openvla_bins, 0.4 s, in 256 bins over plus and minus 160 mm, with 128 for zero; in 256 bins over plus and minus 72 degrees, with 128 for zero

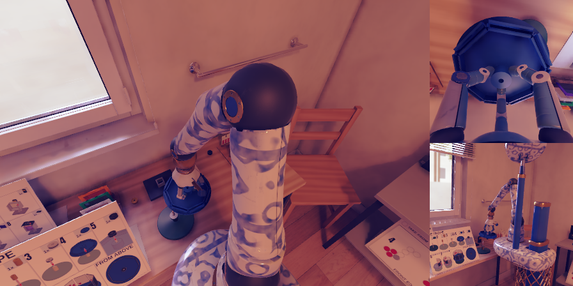R -103 171 742, -7 64 77, -99 7 -14, 28, tips 0 -22 146, 20 11 146, -19 11 146. Base. Head -29 46. Camera 1549, 0 -69 -72

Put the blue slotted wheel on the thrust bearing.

93 159 114 121 133 124 24 128 128 128 128 128 128 128 128 128 128 128 128 128 128
